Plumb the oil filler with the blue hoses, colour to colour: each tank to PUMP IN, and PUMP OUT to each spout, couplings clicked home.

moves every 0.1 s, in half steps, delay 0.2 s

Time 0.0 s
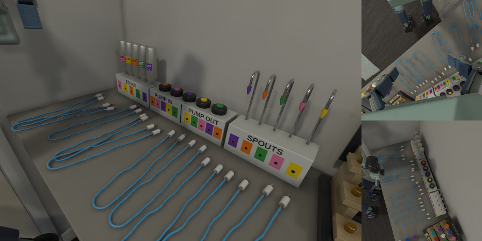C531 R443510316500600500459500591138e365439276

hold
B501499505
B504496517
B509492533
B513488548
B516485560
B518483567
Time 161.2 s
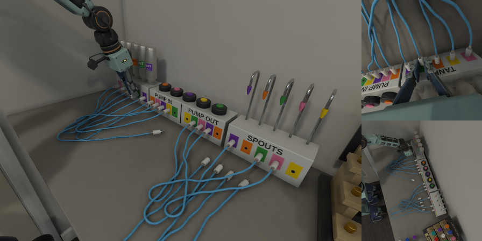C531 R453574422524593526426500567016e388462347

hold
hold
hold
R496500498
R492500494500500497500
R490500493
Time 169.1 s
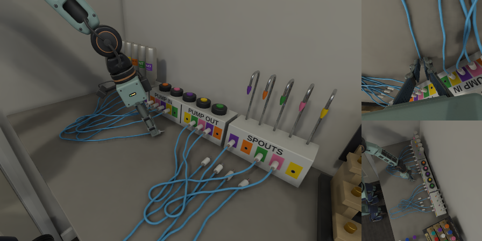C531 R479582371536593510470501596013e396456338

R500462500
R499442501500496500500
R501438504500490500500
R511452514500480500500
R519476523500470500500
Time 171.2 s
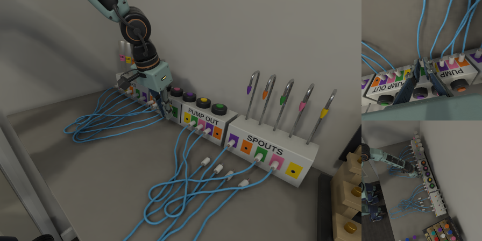C531 R488574383525593526426501567012e412454329

R510500510
R507498510
R505498509
hold
hold
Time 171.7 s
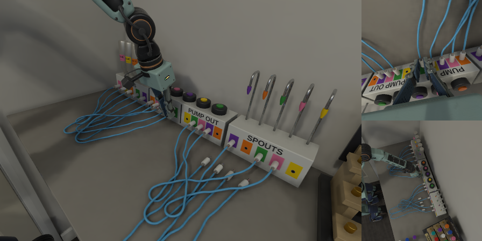C531 R490574385524593526426501567012e413455331

hold
hold
R508498512504500499500
R515496519506500497500
R519494523504500496500
R523492528507500493500
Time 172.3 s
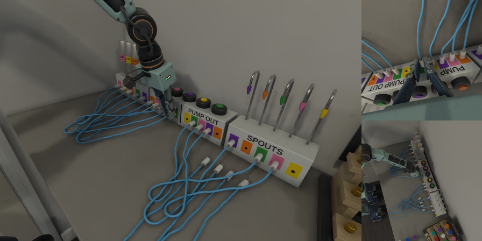C531 R491574386524593527426500567012e414456331

R525492529
R523490528509500492500
R525490529
R522490526
R508494512504500496500
R496498498501500499500
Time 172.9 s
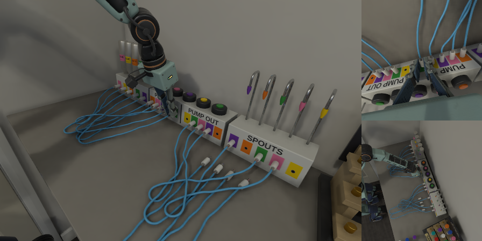C531 R492574387524593527426500567012e415457332

R493498496500500500500
hold
hold
R499498499500500500500
hold
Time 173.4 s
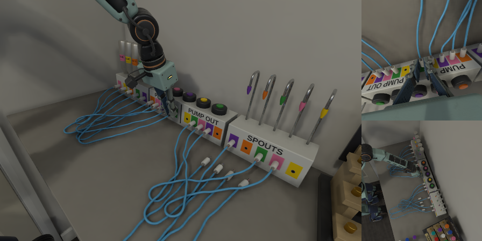C531 R492574387525593527426500567012e414456332

hold
hold
R500500500
hold
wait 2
R499500499500500500510
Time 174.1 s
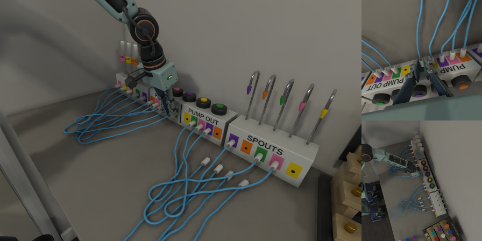C531 R492574387525593527426500567012e415456332

R500500500500500500506
hold
R500500500
hold
hold
R499496499
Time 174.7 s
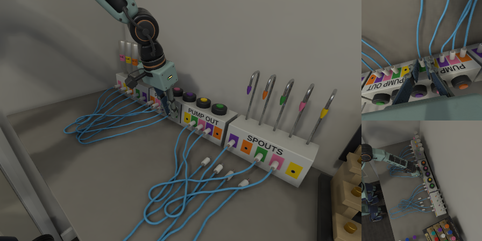C531 R492574387525593527426500567019e415456332

R495480494
R493466487
R505460468
R526466446500502500496
R545482425500504500500
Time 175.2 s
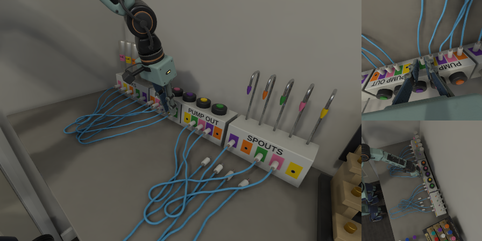C531 R491569385525593527426500567019e413454329

R555498415499506501494
R562506411499506501500
R562506411499506499500
R561506410499506499497
R559504411500506500496
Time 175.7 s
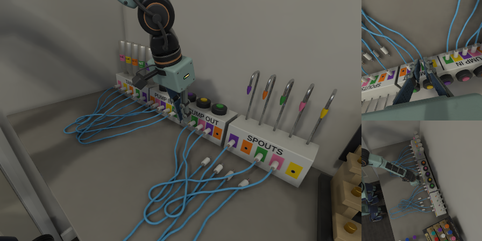C531 R504566363525593525429500570012e418451320

R560506413500506500500e536510480
R562504411500506500500e537512481
R560504413499506499500e540512478
R562506408499506499494e542514474
R559506414501506499500e540518476
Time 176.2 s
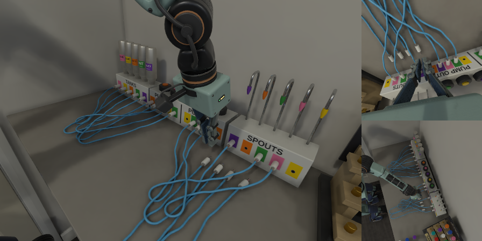C531 R520568339527593524433500574006e428453314

R555504421e539518477
R540502440499504499500e530514482
R527502461
R512502483
R504500493
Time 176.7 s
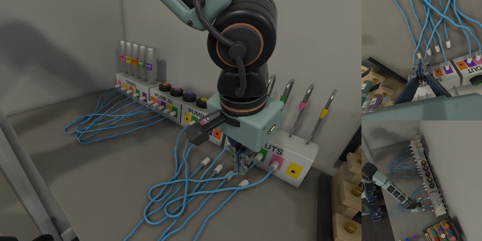C531 R533569318528593523436500577000e438457307

hold
hold
hold
R512508510500510500500
R524518519500518500500
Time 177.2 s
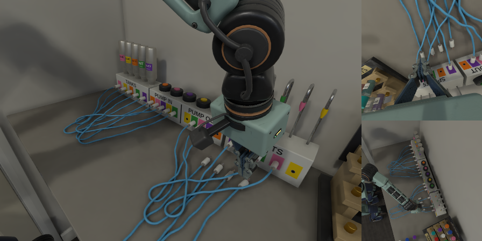C531 R534569317529593523436501577000e439458306

R519526518500516500500
R510526507500510500500
R501526501501500499500
R497528503501490499519
R494520500500484500500
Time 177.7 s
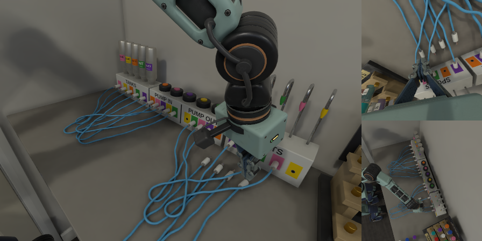C531 R538574320531593519444501583000e442462310

R493510498500484500500
R494504500500490500500
R497502500
hold
hold
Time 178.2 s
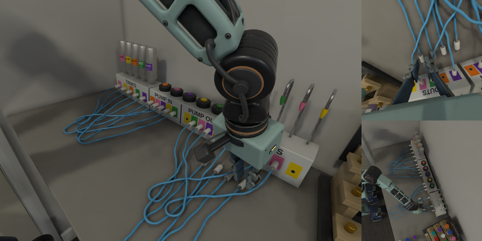C531 R537578320529593523436501577019e445463307

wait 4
R499500499
hold
hold
hold
R500510500
R499518499
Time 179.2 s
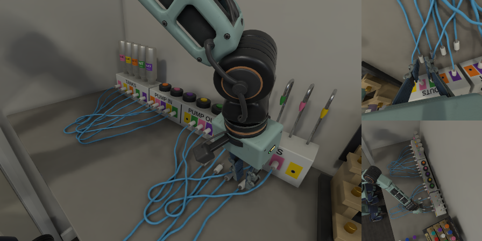C531 R536578320529593523436501577019e445463307

R499520499
R500516500
hold
hold
R499500499
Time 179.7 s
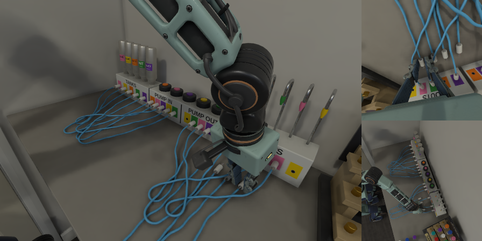C531 R536582320528593523436501577019e446464307

R500500500500500500481
R500500500
hold
hold
hold
